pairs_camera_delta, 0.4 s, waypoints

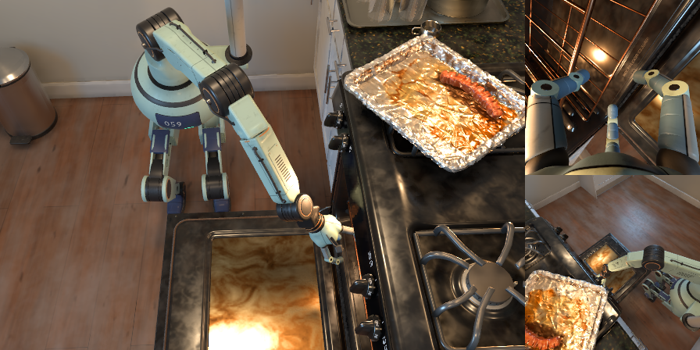R 241 206 1422, 63 48 61, -78 37 51, 70, tips 0 -45 147, 36 21 147, -36 21 147. Camera 1467, -2 -60 -80

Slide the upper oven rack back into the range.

position x=-75 y=+0 z=-2 rotation rx=+0.0 ry=-0.2 rz=+0.2 grip=+72 thumb thumb_x=+0 thumb_y=-50 thumb_z=-8 index index_x=+34 index_y=+20 index_z=+0 middle middle_x=-35 middle_y=+20 middle_z=+0
